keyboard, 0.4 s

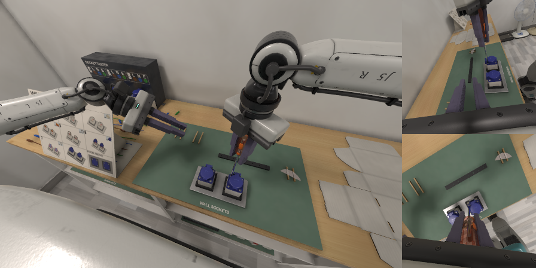R 108 330 218, 0 100 0, 58 0 -81, 25. L -67 330 322, 83 55 0, -12 19 -97, 20. Base. Camera 545, 0 74 68, 100 0 0

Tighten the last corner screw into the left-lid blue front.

R> f10 q17 x25
